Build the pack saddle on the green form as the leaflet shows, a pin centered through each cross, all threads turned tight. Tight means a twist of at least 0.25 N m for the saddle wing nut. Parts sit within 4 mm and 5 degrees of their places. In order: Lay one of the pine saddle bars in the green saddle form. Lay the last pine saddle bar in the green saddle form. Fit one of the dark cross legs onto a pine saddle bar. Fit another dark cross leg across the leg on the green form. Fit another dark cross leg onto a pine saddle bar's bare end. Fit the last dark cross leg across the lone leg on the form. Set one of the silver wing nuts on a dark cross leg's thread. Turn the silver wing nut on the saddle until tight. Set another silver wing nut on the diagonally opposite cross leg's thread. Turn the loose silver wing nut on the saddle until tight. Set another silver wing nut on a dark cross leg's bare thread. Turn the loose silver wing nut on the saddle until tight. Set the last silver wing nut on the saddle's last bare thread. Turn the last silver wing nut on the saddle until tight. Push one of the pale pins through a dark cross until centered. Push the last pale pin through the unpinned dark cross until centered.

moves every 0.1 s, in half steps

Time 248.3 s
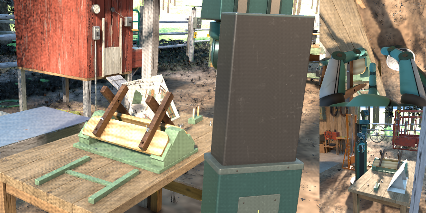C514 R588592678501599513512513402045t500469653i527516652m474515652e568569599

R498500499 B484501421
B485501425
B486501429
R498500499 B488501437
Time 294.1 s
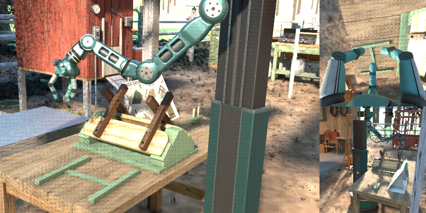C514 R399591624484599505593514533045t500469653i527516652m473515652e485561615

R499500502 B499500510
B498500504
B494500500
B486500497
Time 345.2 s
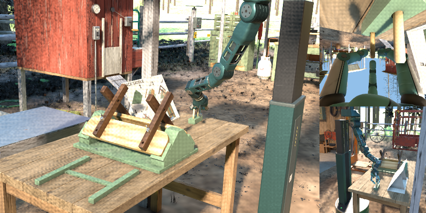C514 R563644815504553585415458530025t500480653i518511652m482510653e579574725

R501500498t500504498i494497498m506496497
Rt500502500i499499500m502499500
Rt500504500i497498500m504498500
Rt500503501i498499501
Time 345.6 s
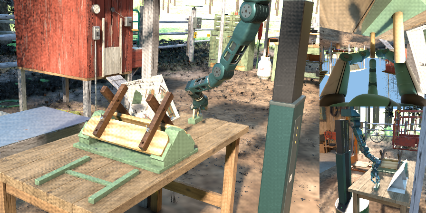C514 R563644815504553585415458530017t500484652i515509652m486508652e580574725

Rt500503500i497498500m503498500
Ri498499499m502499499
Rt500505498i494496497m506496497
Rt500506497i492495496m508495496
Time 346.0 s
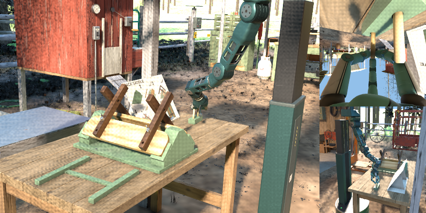C514 R563644815504553585415458530012t500485652i513508652m489506651e580574725

Rt500506497i493496497
Rm504498498
Ri495497497m502499499
Rt500503499i496497498m501500500
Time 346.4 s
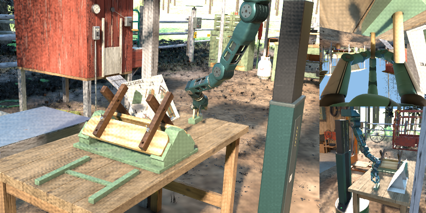C514 R563644815504553585415458530008t500487652i513507651m492505650e580574725

hold
R500496500
R500478500i496497498
R500458500i497497499
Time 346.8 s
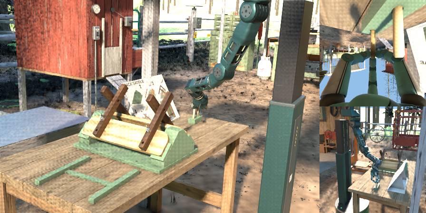C514 R563642815504553585414458530009t500486652i513507652m491505651e580575724

R498448499499502502500t500503499i497498499m500500499
R491446495499504504500t500502499i497498499
R466446482497512516500i498498499
R439450463494522530500i497497498
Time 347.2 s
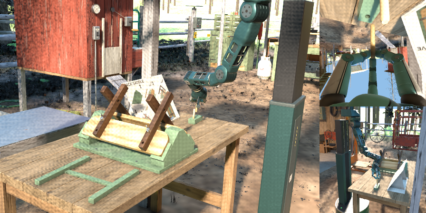C514 R558631812504555583420452536010t500486652i513508652m491505650e582577720

R418462437490532541500i497497498
R414476414486536546500t500504498i495496497m502499499
R415486400483536549500t500505498i494495497m504498499
R421490393479536548500t500506497i493495496m505497498
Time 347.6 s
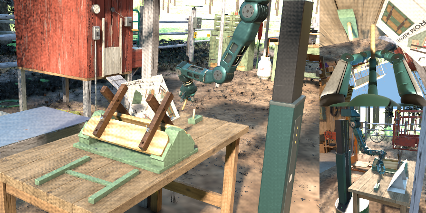C514 R541626795505565576449436558008t500487652i513507652m492505650e578577716

R426492391478534545500i493494496
R430494388478534543500i493495496
R432496387476534543500t500495503i504502503m493504504
R432494387474536542500
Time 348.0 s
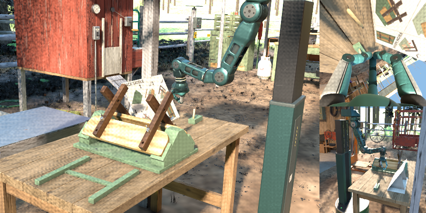C514 R527625771500577564485437576005t500488651i509505651m492505651e578578711

R435492385473536541500t500496502m494503503
R435490385473536541500
R437490386473534541500
R437490384471536539500
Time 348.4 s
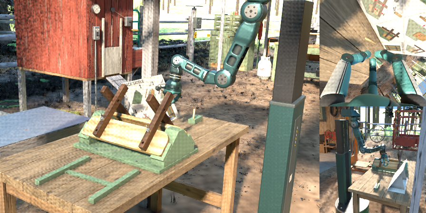C514 R513623748491586550521453586012t500486652i512507652m488507653e579580705

R438488382471536539500
R440486383469536538500
R439486385467538539500
R439486385467538539500
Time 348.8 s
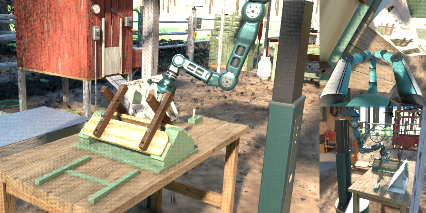C514 R501620724478591535552480583012t500486652i512507652m488507653e582582699

R439484385465538538500
R439482385465538538500
R437480386462538540500
R433480389461538539500
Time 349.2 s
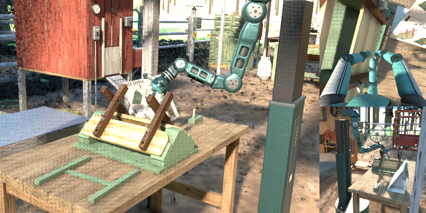C514 R488616700462590520573516567012t500486652i512507652m488507653e586583694

R429480396458538540500
R427480406458536540500
R434484428464530536500
R445486451473522529500
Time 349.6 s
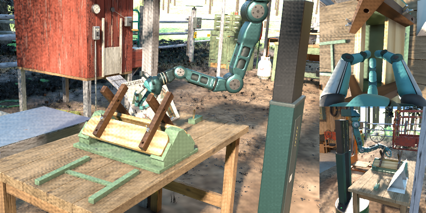C514 R474612682443582508577549540012t500486652i512507652m488507653e585583691

R468492476484512515500
R488498492
hold
hold
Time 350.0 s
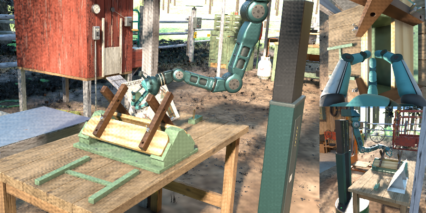C514 R471611680440580506576554535012t500486652i512507652m488507653e584582690

hold
hold
R499500502
R499502502
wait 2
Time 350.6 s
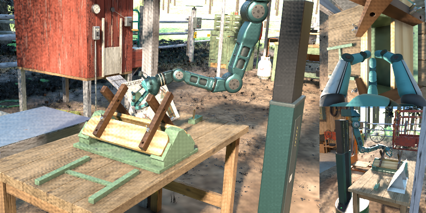C514 R471611680440580506576554535012t500486652i512507652m488507653e584582690

hold
Rt500496501i503502501m497502501
Rt500480506i518510506m482510506
Rt500457506i539523506m461523506
Rt500443501i552530500m448530500
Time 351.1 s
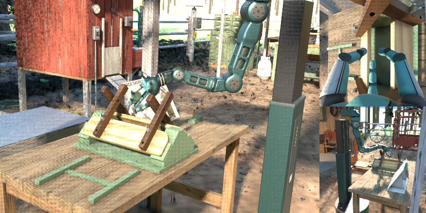C514 R471611680440580506576554535049t500466658i528516658m472516658e584582690

Rt500451495i545526494m455526494
Ri528516493
Rt500487496
Rt500495498
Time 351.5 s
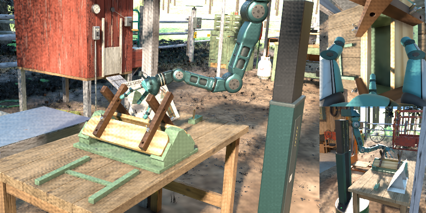C514 R471611680440580506576554535148t500418653i572541653m428541653e584582690

hold
hold
hold
R486478497501500498500t500509500i495497500m505497500
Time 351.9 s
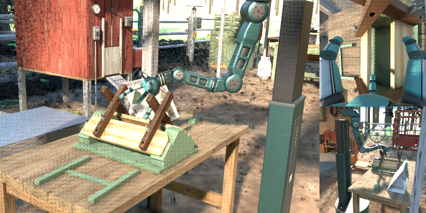C514 R471611680440580506576554535148t500415652i573542653m427542652e584582690

R473454492501498496500t500513500i490495500m510494500
R458428481503496492500t500512500i490494500m510494500
R455416471503494491500t500508500i491495500m510494500
R454406462504496489500t500505500i491495500m510494500
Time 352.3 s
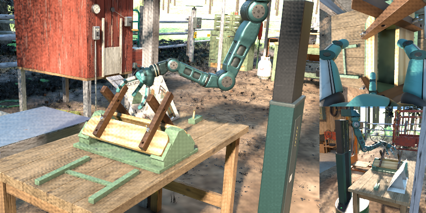C514 R464599677444582506578550538126t500429653i562536653m438536653e573579688

R461408461504496489500t500504500i491495500m510494500
R469422468503498491500t500505500i491495500m510494500
R479442476502498494500t500507500i491495500m510494500
R488468487t500508500i490494500m510494500
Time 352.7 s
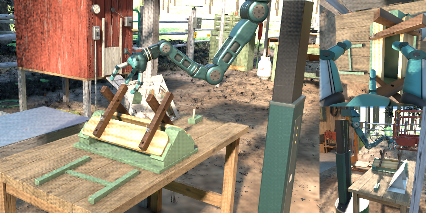C514 R458584671449586507580544541107t500435653i553530653m449529653e559572684

Rt500508500i490494500m510494500
Rt500508500i490494500m510494497
Rt500508500i490494495m510494492
Rt500508500i490494490m510494488
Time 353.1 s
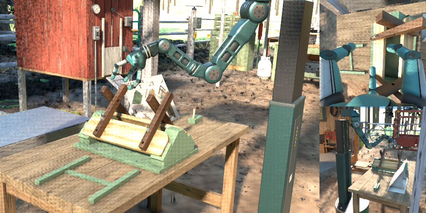C514 R457582670449586507580544541078t500446653i539523652m463521650e557571683

Rt500509500i490494486m510494487 B500500508
Rt500512494i490494488m510494491 B499500523
R501500498t500512490i490494493m509495495 B498500542
R502500494t500512487i491495497m508496499 B498500557
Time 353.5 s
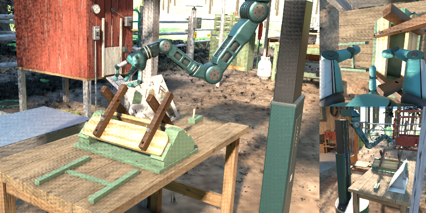C514 R458582661449586504577544545049t500460648i526515637m476514637e558571680

Rt500512489i495497499 B498500567
Rt500510493i496498500m503498500 B498500573
R499500497t500507497i498499500 B497500574
R500500500t500505499 B498500571
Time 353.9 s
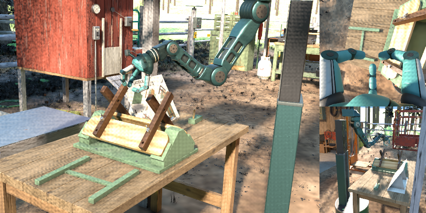C514 R466582628449586494567544560032t500473637i520512637m480511637e560571667

R500500500502498501500t500504500 B498500563
R501500503t500496501i497498499m502499499 B498500552
R499500502500500500500t500503500i499500500m500500499 B498500536
R499498504 B499500518
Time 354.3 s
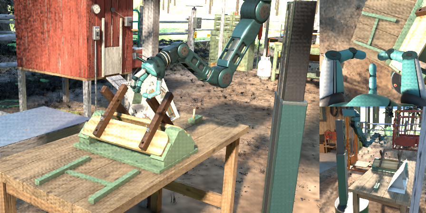C514 R477582604450586487556544570030t500473637i518511636m481511636e564571657

Rm499500500 B506500504
R496500505 B518500498
B534500496
B548500495
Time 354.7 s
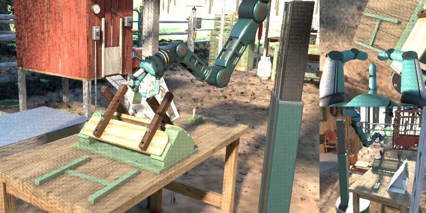C514 R472581604450585486556544570027t500478637i519511637m481511636e557571658

B557499494
B560499495
B557500496
B548500499
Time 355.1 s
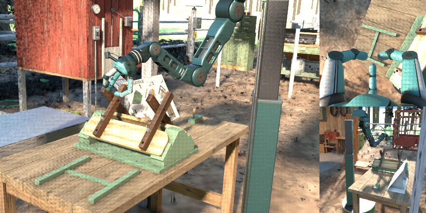C514 R445582610451586487557544569027t500478637i519511637m481511636e534571662

B535500498
B518500498
hold
hold
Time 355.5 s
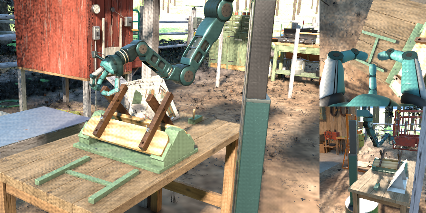C514 R435582613451586487558544569027t500478637i519511637m481511636e524571664

hold
hold
hold
hold
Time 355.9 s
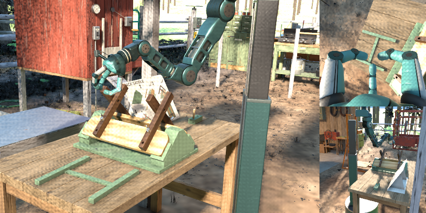C514 R437582612450586487557544569027t500478637i519511637m481511636e525571664

hold
hold
R516508527499506497500
R526518558498512495500
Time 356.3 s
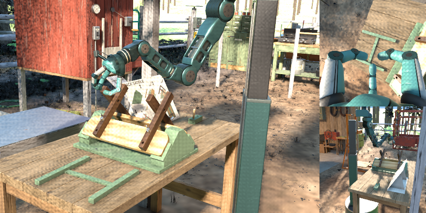C514 R438582613450586487558544568027t500478637i519511637m481511636e525571665

R535532591497518490500
R541538610495520490500
R547542619496522488500
R548544621496524488500
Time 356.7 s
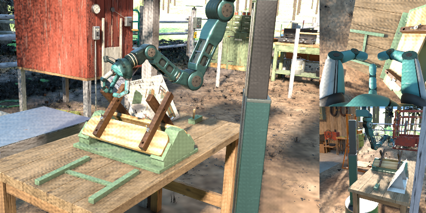C514 R446590634455589491570541559027t500478637i519511637m481511636e536579676

R548544621496524488500
R546548621496526488500
R546548621496526488500
R546546621496528488500
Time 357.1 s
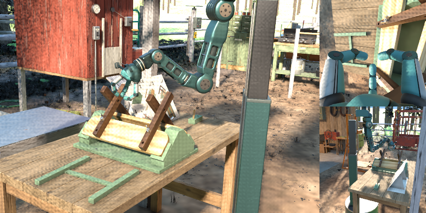C514 R456599659461592495582537544027t500478637i519511637m481511636e549583686

R549546619494530487500
R551548620495532485500
R553548619497534486500
R554548617497536486500
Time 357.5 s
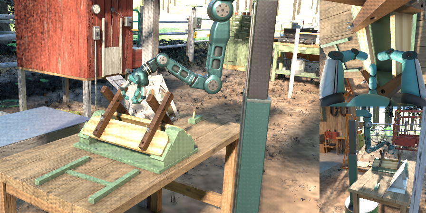C514 R466609684469595498593530523027t500478637i519511637m481511636e561585690

R554548615496538488500
R555550613496540488500
R557550614497542486500
R557552614497544484500
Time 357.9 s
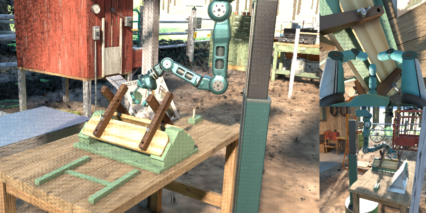C514 R477618704476597501597524499027t500478637i519511637m481511636e569585688

R557552614497544486500
R559552614498542487500
R561552613498540487500
R561552613498540487500
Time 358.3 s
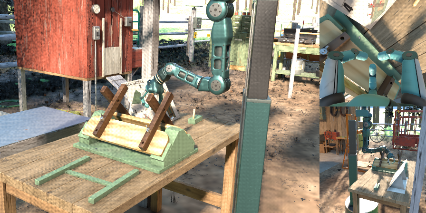C514 R491629730488599503593512466027t500478637i519511637m481511636e569584687

R561554613498538489500
R562556611497536490500
R562558611497534490500
R560562604497530490500
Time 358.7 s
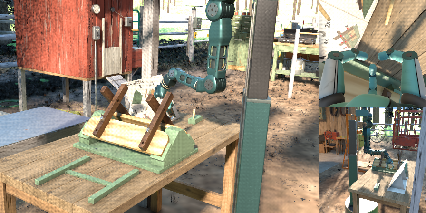C514 R504641752495600501582505443027t500478637i519511637m481511636e563585691

R554568594499526491500
R546572574498522493500
R529568544
R512560519501504498500
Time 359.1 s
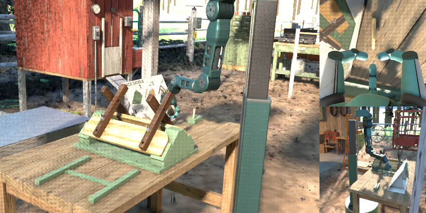C514 R513655767500600499572500431027t500478637i519511637m481511636e558584699

R501538504
hold
hold
hold
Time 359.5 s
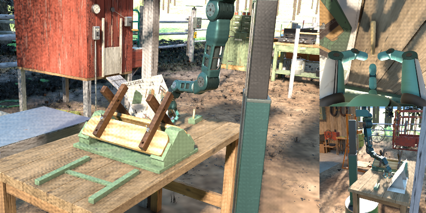C514 R514660768500600500572500431027t500478637i519511637m481511636e558584701

hold
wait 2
R501498498
hold
hold
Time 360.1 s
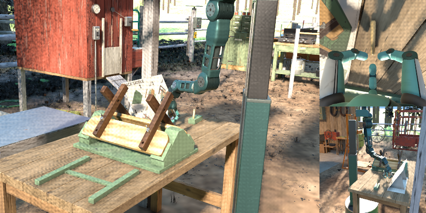C514 R514660768500600500572500431027t500478637i519511637m481511636e558584700

hold
R500510500
R500522500
R498528499
